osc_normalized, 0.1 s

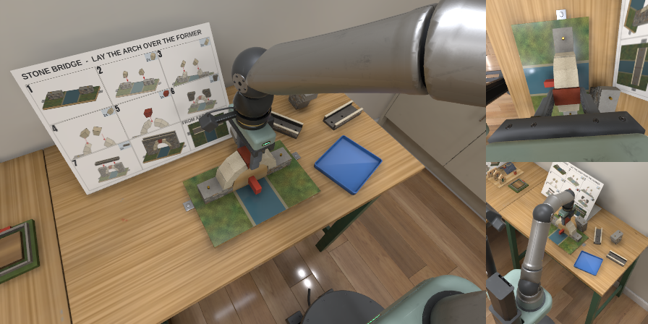R 543 192 111, 0 0 -100, 100 1 0, 47. Camera 247 386 598, 48 -29 -82, -48 -88 3

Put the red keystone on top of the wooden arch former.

[-0.001, 0.000, -0.008, 0.000, 0.000, 0.000, 0.33]
